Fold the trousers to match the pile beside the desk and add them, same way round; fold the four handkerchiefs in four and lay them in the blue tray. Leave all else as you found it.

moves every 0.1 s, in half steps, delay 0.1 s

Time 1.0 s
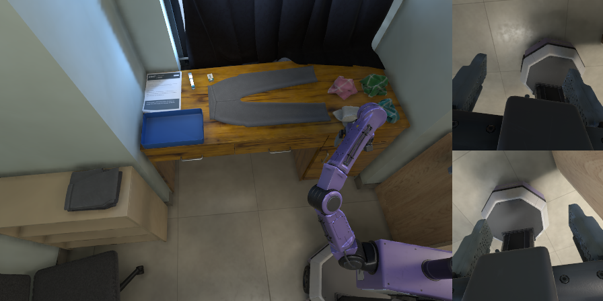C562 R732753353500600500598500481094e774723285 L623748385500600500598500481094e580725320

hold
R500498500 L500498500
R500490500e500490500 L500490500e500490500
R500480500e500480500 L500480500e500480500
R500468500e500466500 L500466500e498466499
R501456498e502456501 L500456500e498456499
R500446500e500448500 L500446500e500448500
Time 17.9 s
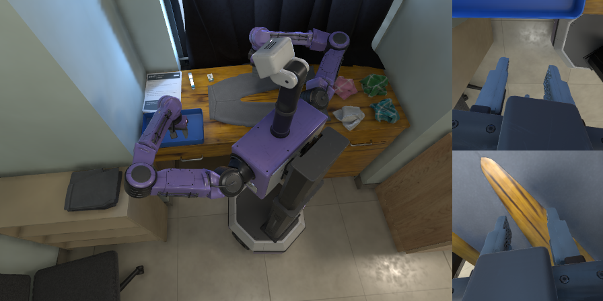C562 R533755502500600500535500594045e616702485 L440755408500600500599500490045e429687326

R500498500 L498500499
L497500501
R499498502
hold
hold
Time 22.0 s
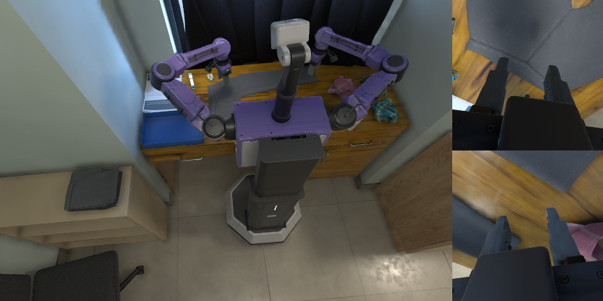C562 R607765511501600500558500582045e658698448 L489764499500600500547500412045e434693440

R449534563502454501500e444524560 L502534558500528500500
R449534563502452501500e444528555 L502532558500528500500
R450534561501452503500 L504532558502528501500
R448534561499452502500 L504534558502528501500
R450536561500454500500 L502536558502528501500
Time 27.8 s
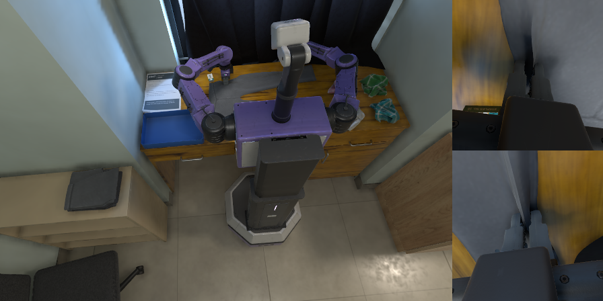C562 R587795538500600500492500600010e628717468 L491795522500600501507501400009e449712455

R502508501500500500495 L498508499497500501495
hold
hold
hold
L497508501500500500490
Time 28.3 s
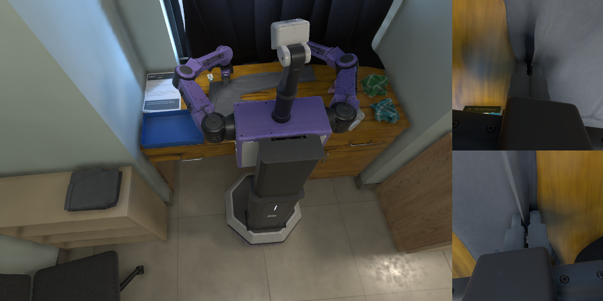C562 R587795538500600500492500600008e629717468 L491795522500600500508500400004e449712455

hold
hold
R501510503 L496510501499500502500
hold
L497508501
R502508501
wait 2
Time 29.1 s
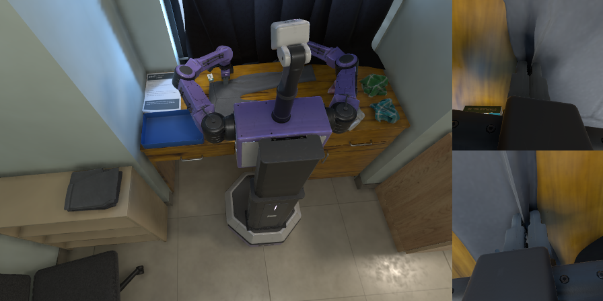C562 R587795538500600500492500600008e629717468 L491795522500600500508500400004e449712455

hold
R502496501 L496496499
R501482498503500499500 L497482497502500501500
R501470498504500499500 L497470495504500501500
R500460494506500500500 L496462492506500502500
R502454488506500500500 L499454485508500503500
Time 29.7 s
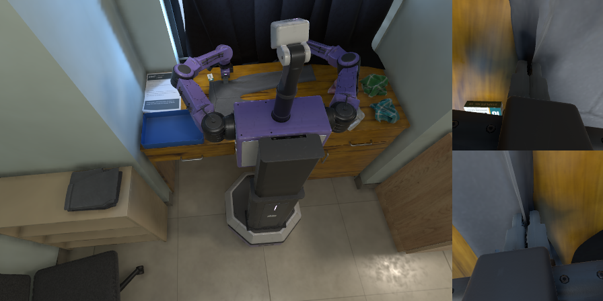C562 R587791537500600502492498600007e631714468 L491791521500600502508502400004e447709454

R502452482508500501500 L501452479510500501500
R503450478511500499500 L502450475510500501500e468470475
R502448475513500500500 L501450473512500502500e467472472
R502450469513500500500 L502452469512500502500e466474470
R502454463510500501500 L501454465512500502500
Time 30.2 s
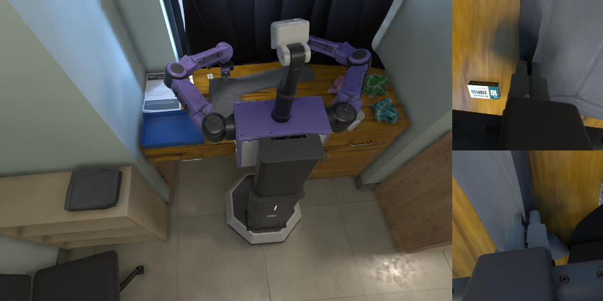C562 R588780533500599511492489599007e639707463 L491780516499599511508511401004e440702448

R503458459510500501500e545480471 L502458461510500501500
R502462461510500501500 L502460461510500501500
R503474472 L503474472
L501486485
R501496496
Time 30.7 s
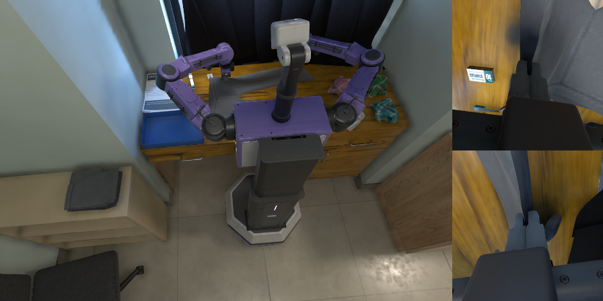C562 R588773526499599517492483598004e647703458 L492773509498599517507517402004e435698443

hold
hold
hold
hold
hold
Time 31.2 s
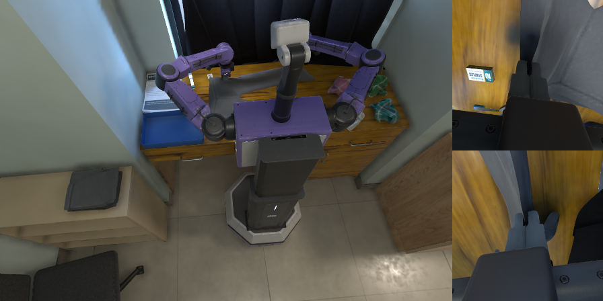C562 R588773526499599517492483598004e647703458 L492773509498599517508517402004e435698443

hold
B493500500
B478500500
B462500500
B452500500
B450500501
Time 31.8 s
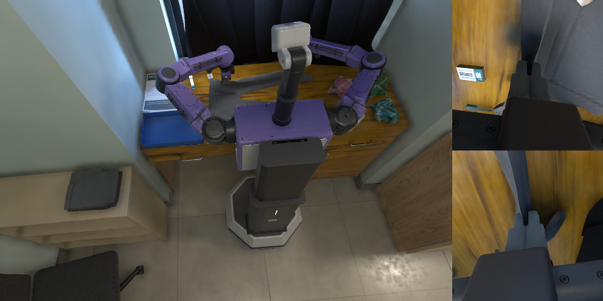C562 R589774519499599516492484598004e648703450 L493774502499599516507516402004e436698435

B456500501
B469500501
B486500500
hold
hold
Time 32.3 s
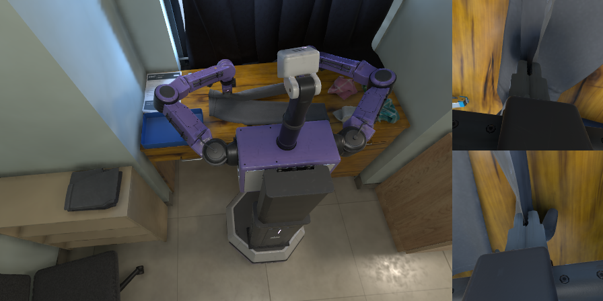C562 R590773498499599517492483598004e649703431 L494773481498599517508517402004e437698415

hold
hold
hold
hold
hold
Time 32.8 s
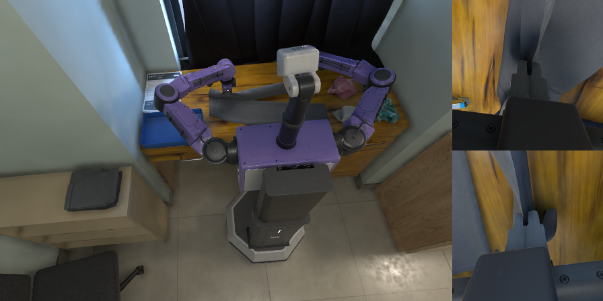C562 R590773499499599517492483598004e649703431 L494773482498599517508517402004e437698416

hold
hold
R501500492513500500500 L499500496512500502500
R502502488525500502500 L500500494525500502500
R502504482535500503500 L501500490535500503500
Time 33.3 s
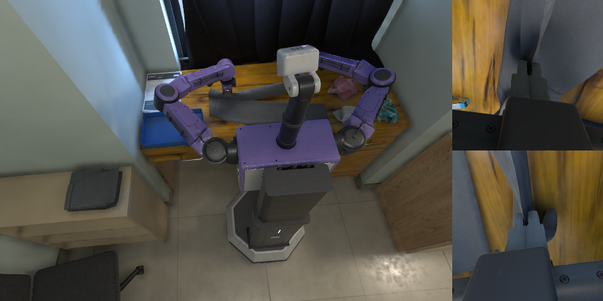C562 R590773498499598520492480598004e651703430 L494774482498598520508520402004e436698415

R503502480537500502500 L502498488539500502500
R501502479539500502500 L504500489539500502500
R500502481537500502500 L503500491537500502500
R500504481537500504500e536520468 L501500490537500502500e478516478
R500502481537500504500e533524469 L501498490537500502500e477520480
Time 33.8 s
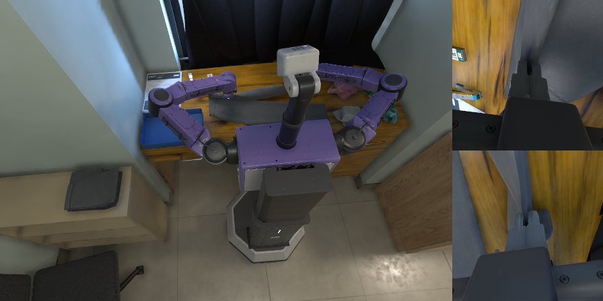C562 R590774494497589546493454589004e660705423 L494774480496589546507546411004e430698409

R501502479539500504500 L502498488539500502500e480524483
R501500477537500502500 L502498488537500502500
R502512463527500502500 L504508482527500502500
R503520446 L503518478
R503530434 L502528473
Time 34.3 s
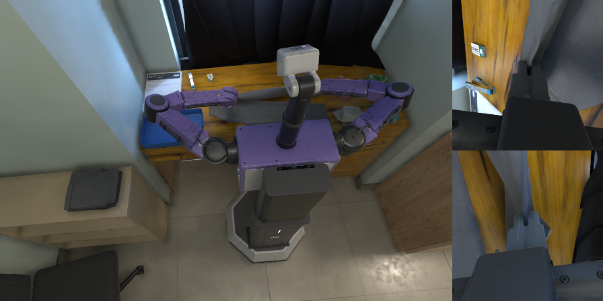C562 R590775490495576565494435576004e665709418 L495774478495576565506565424004e427702406

R506530432 L503530472
R504522451 L501520479
hold
L499504497
hold
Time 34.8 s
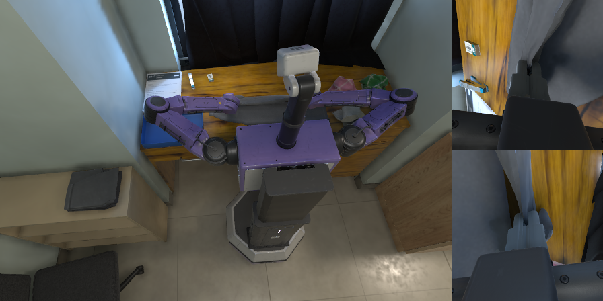C562 R591780478494574567495433574004e668712413 L495778473495574567506567426003e427704406

hold
hold
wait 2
R499500497
hold
hold
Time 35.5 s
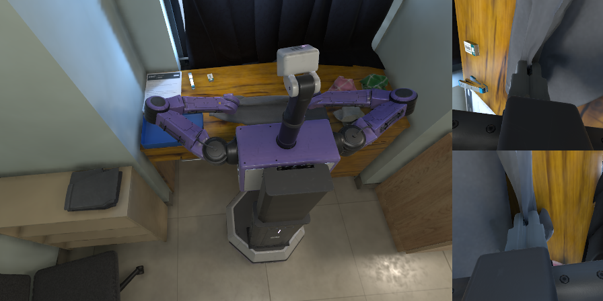C562 R591780478494575566494433574004e668712413 L495779473495575566506567426003e427704406

hold
hold
R503510480496500499500 L501512490
R504522457494500498500 L501524479
R506530439491500497500 L501534471503500499500
R507532435490500499500 L502534469
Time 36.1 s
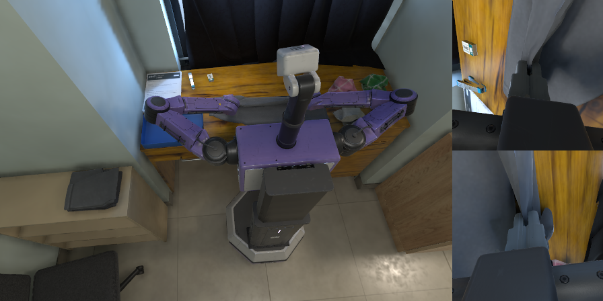C562 R591782474495576565494435576004e669713412 L495781471494575566506567426003e427706407

R505530441490500499500 L503536472
R504530444492500499500 L501534477
R502530448494500500500e506516489 L503534480
R503528453494500498500 L502532482
R502518467496500499500 L500522487
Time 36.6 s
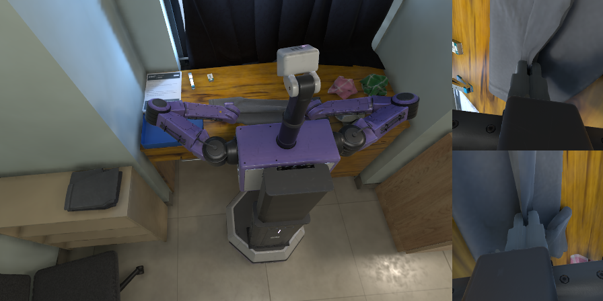C562 R592788462495580560493440579004e671715409 L496788466495574567506567426004e427709407

L500510494
hold
hold
hold
R500500500498500499520 L499500502497500501520
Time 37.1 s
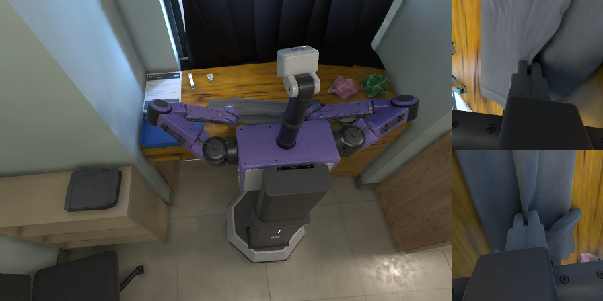C562 R592791458496581559493441580004e671716408 L496791465495574567506567426004e427711408

R499500502496500501500 L499498504
R499498504 L499498504496500501500
R498498506496500501500 L499496504496500501500
R498498506496500501500 L499498504496498501500
R501496504494502500500 L499496504494498500500
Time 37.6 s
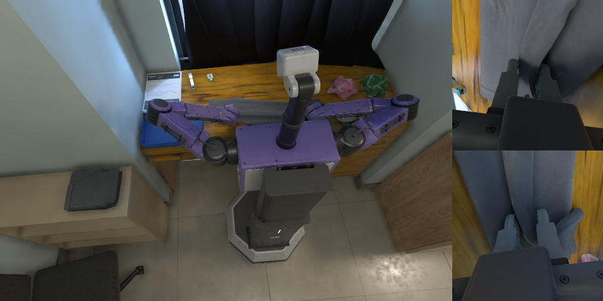C562 R592790459495582557493443582024e671715409 L496790465495576565506565424024e427709408

R501490496487502500500 L499490496487500500500
R502482488480500497500 L501482485480500497500
R500474481472500497500 L501474477473500498500
R501472477469500498500 L502472473472500497500
R499472477469500498500 L502472473471500499500
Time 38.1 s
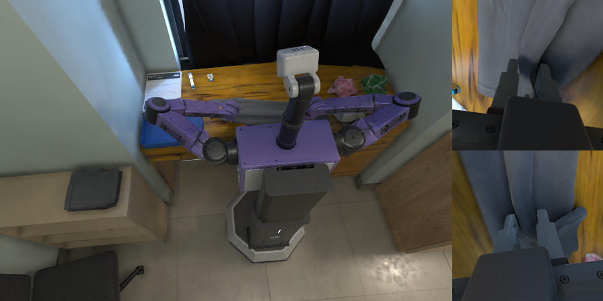C562 R593787457497590544493456590024e671711409 L496786462495584554507554416024e427705406

R501472477469502498516e499484502 L502472475469500498516e497478491
R503468484470510501500 L499470483470496496500
R507466492470518501500 L494468492470490494500
R508466501472526503500 L492466497470486494500
R508464503473528504500 L494464500470486494500
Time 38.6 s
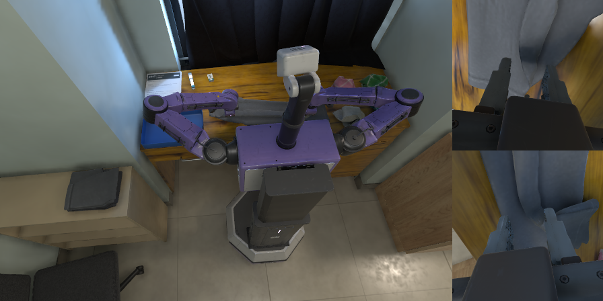C562 R593781454499597525499475597040e670708410 L495781459496593536511536407040e427701405

R508464503473528504500 L494464500470486494500
R508462503474528502500 L494462498472486495500
R508462503474530502500 L494462498472486495500
R506464502474528502500 L494464498473486493500
R502474501482520503500 L496476501480490496500
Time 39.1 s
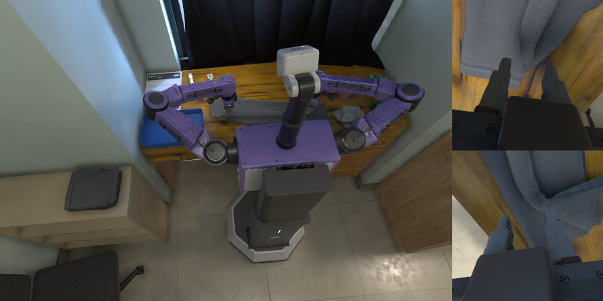C562 R595772454500600504523496597040e667702412 L494772459498599513523513404040e429695405

L498488499
hold
hold
hold
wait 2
R504504518494510492534
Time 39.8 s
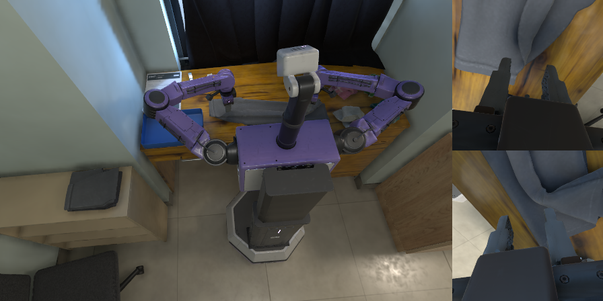C562 R595770454500600500527500596040e667701413 L494771459499600509525509404040e429694406

R508508539489522484500
R510510554486530479500e446480560
R508512558485532476500e439482562
R508512558485534476500e436484559
R509510556485534476500e433486556
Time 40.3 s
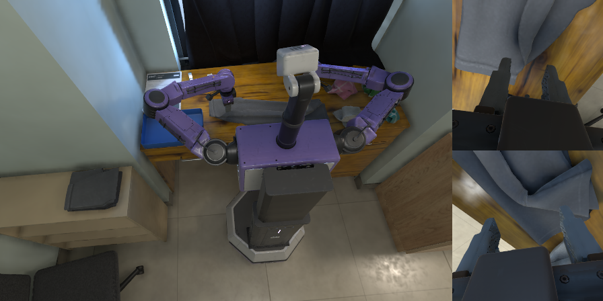C562 R597773464513599489545504589074e656697424 L493771459499600509525509404040e429694406

R509508556487534477500
R508510558487532477500
R508510558487532477500
R506510557487532477500
R507508555487534477500
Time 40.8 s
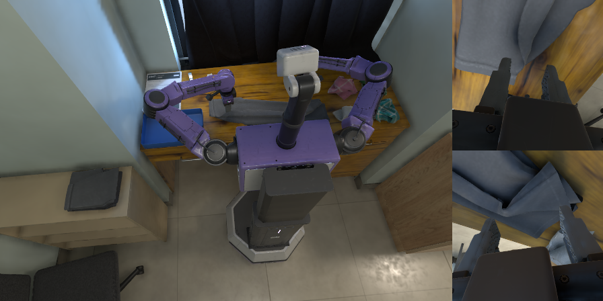C562 R599775475524594475565503576074e644696433 L493771459499600509525509404040e429694406

R506510551486532479500
R507524536487524483500
R508542515487516487500
R508554501490510491500e470542520
R510558495490508491500e479546514
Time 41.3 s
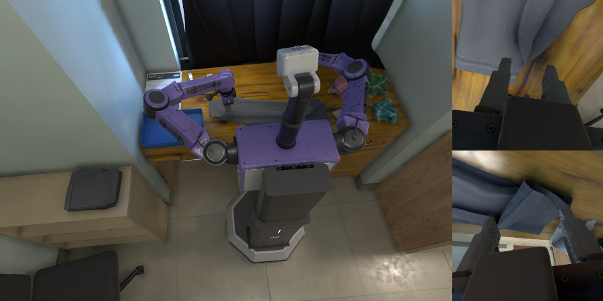C562 R600780483531586460578501562074e628700441 L493771459499600509525509404040e429694406

R508558494490506491500
R508556494490506491500 L500500500
R503540497
hold
R503506499500502500500
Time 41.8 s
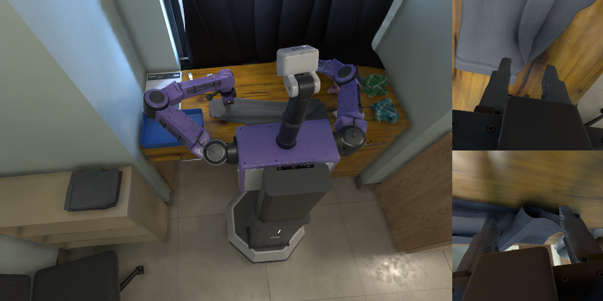C562 R601791482534582453581500559074e622709443 L493771459499600509525509404040e429694406

R503500499
hold
hold
R500500500500500500481
hold
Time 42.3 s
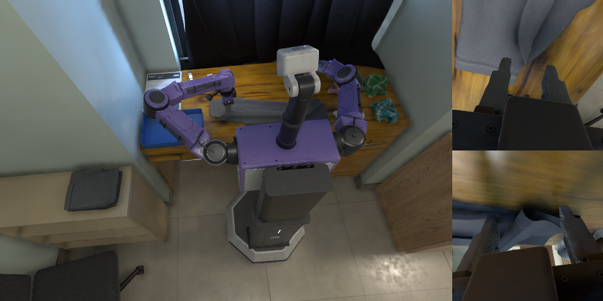C562 R602791482533582453581500558069e622709443 L493771459499600509525509404040e429694406

hold
hold
R500500500500500500482
hold
hold
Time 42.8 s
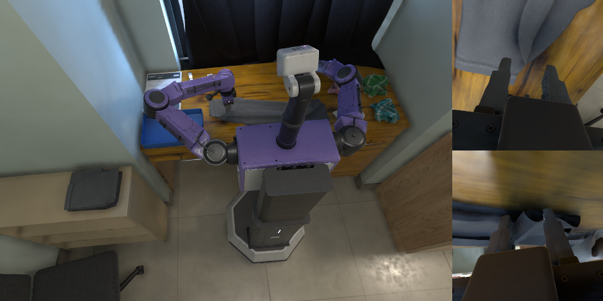C562 R602791482533582453582500558037e622709443 L493771459499600509525509404040e429694406

hold
R500500500500500500490
R500500500500500500490
R500500500500500500490
hold
hold
